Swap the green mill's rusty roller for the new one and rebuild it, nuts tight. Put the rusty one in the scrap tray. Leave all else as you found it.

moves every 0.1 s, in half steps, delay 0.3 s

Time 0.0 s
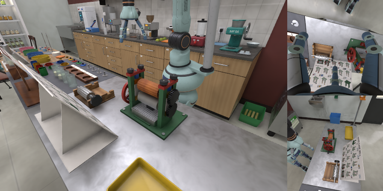C531 R479528456499600500549500413142t500418647i571541647m429541647e551448502

hold
B500501501
B501504503
B503509506
B505514508
B506518511
B506522514
B507525516
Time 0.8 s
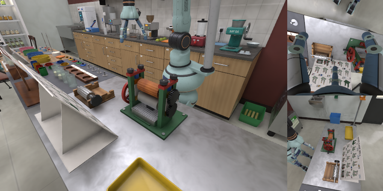C531 R480527454499600500550500413142t500418647i571541647m429541647e551448500

B508528518
B510532520
B510534521
B510535522
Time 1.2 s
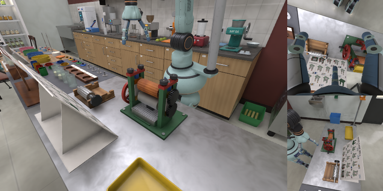C531 R484527442499600500554500416142t500418647i571541647m429541647e554448491

B511536523
B511537524
B511538524
B511538523
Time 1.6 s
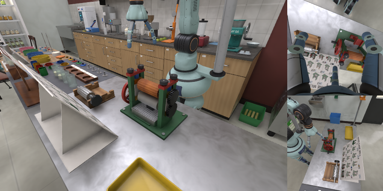C531 R492528422499600500559500419142t500418647i571541647m429541647e558448476

B511536523
B510534522
B509532520
B509530519
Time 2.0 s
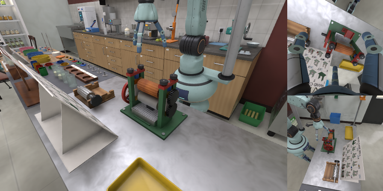C531 R502528402499600500565500424142t500418647i571541647m429541647e564448460

B508527517
B507525516
B506521513
B505517510
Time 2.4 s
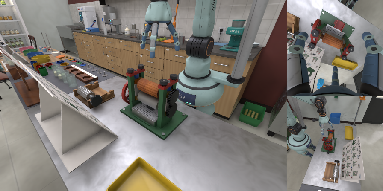C531 R512527384499600500569500428142t500418647i571541647m429541647e571448446

B504512508
B503507505
hold
hold
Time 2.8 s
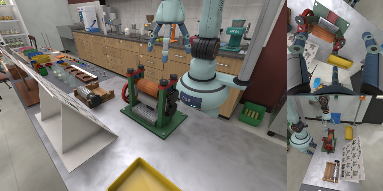C531 R520528373499600500572500431142t500418647i571541647m429541647e575448437

hold
hold
hold
hold
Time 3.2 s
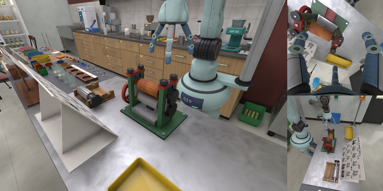C531 R521528371499600500573500431142t500418647i571541647m429541647e576448436

hold
R502502500500530500500t500511500i491495500m509495500
R502504498500560500500t500512500i490494500m510494500
R502504498500570500500t500511500i491495500m509495500
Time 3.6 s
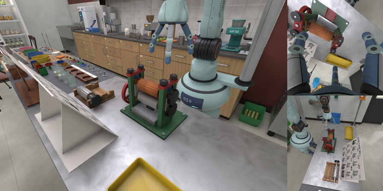C531 R521528371499600500573500431142t500418647i571541647m429541647e576448436

R502504498500572500500t500507499i491495499m509495499
R502504498500572500500t500506500i491495500m509495500
R504506498500574500500t500505500i491495500m509495500
R504506498500572500500t500506500i490494500m510494500
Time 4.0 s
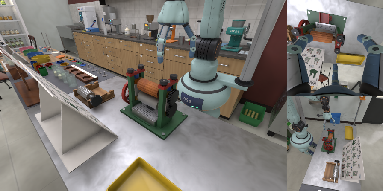C531 R521528371499600500538500408123t500431647i560535647m440535647e576448436

R502504498500572500500t500507500i490494500m510494500
R502504498500574500500t500508500i490494500m510494500
R502504498500574500500t500508500i490494500m510494500
R502504498500572500500t500508500i490494500m510494500
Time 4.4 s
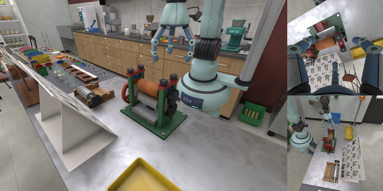C531 R522529370499600500484500401100t500439647i548528647m452528647e576448436

R502506498500572500500t500508500i490494500m510494500
R504506498500572500500t500508500i489494500m511494500
R504504498500572500500t500511500i489494500m511494500
R502504498500572500500t500512500i495497500m505497500
